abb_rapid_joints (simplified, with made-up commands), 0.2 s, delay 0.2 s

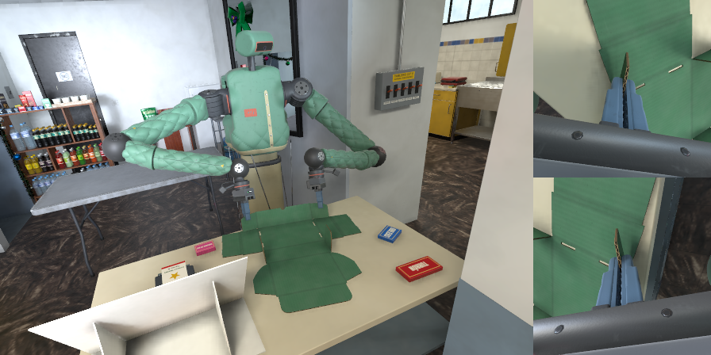R joints 80 49 -108 129 44 -74 153, 615 -151 63, 40 1 -92, -81 -47 -36, 2. L joints 27 43 -47 130 32 -96 120, 617 170 63, 40 -2 -92, 80 -48 36, 2. Torso joints 845. Base. Camera 1653 -169 676, -91 10 -39, 15 98 -10
T_ROB_R: MoveAbsJ [80.0,48.9,-107.6,129.4,43.5,-73.7,152.9], v10, fine, tool0;
T_ROB_R: g_MoveTo 2.3;
T_ROB_L: MoveAbsJ [27.5,42.8,-46.7,129.6,31.6,-95.9,119.7], v10, fine, tool0;
T_ROB_L: g_MoveTo 2.2;
Set_torso [844.5];
Set_base [0.0,0.0,0.0];

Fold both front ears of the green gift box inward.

T_ROB_R: MoveAbsJ [88.7,42.1,-115.3,125.9,48.2,-70.7,115.9], v200, fine, tool0;
T_ROB_R: g_MoveTo 0.0;
T_ROB_L: MoveAbsJ [39.6,44.0,-58.5,126.4,36.0,-93.9,84.7], v300, fine, tool0;
T_ROB_L: g_MoveTo 0.0;
Set_torso [843.5];
